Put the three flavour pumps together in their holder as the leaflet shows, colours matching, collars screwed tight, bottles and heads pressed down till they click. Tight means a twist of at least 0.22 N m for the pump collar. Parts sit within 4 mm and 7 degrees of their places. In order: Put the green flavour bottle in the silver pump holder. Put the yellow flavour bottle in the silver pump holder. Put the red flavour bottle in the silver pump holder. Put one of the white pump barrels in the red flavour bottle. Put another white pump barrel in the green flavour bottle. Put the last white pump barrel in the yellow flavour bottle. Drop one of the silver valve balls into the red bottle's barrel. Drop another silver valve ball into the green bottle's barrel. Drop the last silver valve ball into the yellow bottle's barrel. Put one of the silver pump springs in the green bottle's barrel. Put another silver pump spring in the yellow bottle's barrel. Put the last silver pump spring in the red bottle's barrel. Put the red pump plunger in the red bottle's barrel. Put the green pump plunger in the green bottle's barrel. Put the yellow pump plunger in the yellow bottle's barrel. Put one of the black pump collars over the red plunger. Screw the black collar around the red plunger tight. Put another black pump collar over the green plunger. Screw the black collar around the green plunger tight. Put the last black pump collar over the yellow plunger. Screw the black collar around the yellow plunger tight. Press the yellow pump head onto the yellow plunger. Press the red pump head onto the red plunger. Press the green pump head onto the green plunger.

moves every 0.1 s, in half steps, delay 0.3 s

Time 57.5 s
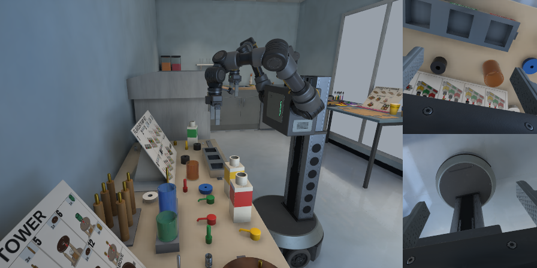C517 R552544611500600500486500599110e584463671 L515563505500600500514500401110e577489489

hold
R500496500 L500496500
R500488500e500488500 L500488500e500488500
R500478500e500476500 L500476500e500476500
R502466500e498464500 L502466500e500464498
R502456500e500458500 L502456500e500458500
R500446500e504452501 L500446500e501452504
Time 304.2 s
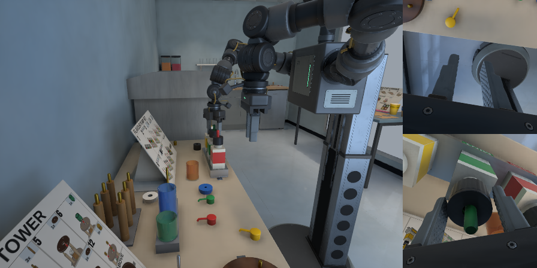C517 R515582512500600501582501443056e543479557 L536550398500600500496500600028e584470363

hold
R502500500
R500500500498508500500
R500502500498546500492
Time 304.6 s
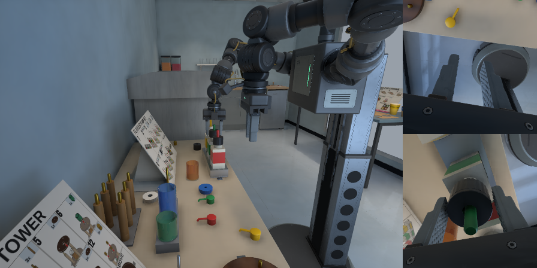C517 R515582512500600501600500501047e544479557 L536550398500600500496500600028e584470363

R502502500500588500500
R500502500500612500500
R500502500500616500500
R500502500500618500500
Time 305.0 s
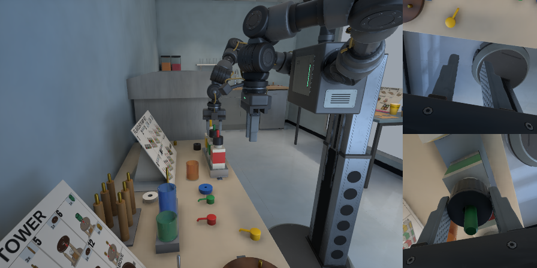C517 R515582512500600500598500481047e543481558 L536550398500600500496500600028e584470363

R500502500500618500500
R500502500500618500500
R500502500500618502500e496522512
R500502500500618502500e499508504
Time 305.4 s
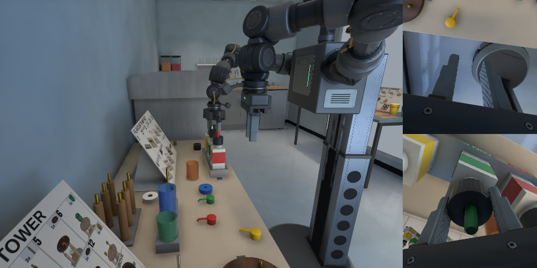C517 R515582512500600500553500415047e541487561 L536550398500600500496500600028e584470363

R500502500500618500500e500502502
R500502500500616500500e499502504
R500502500500616500500e500498502
R500502500500616500500
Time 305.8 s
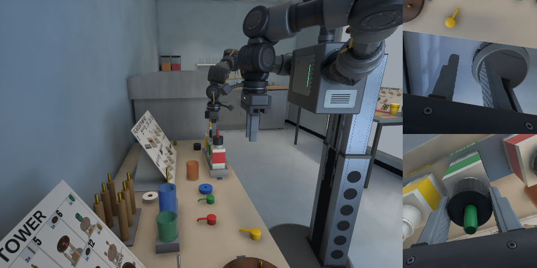C517 R515582512500600500473500404047e541490563 L536550398500600500496500600028e584470363

R500502500500616500500e500502502
R500502502500616500500e500500502
R500502502502616500500e500498500
R500502502502616500500e500500500
